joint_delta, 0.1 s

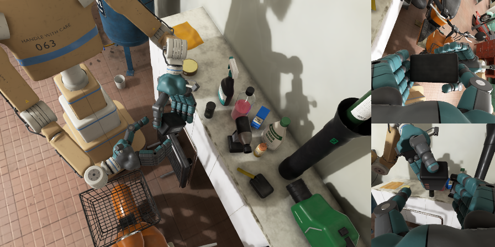R joints 41 0 50 94 -83 0, 587 123 245, -8 100 1, 100 8 -1, 119, tips 0 -74 180, 43 71 183, 14 71 183, -14 71 183, -43 71 183. L joints 22 32 117 -126 89 -46, 574 207 278, 53 -45 -72, 6 -83 56, 121, tips 0 75 180, 43 -71 183, 14 -71 183, -14 -71 183, -43 -71 183. Torso joints 672. Camera 988 -86 1243, -34 30 -89, 58 81 6

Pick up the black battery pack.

R499480507483518511479t500512500i500488500m500488500r500488500l500488500 L500503502503498502485t500475502i500512501m500512501r500512501l500512501
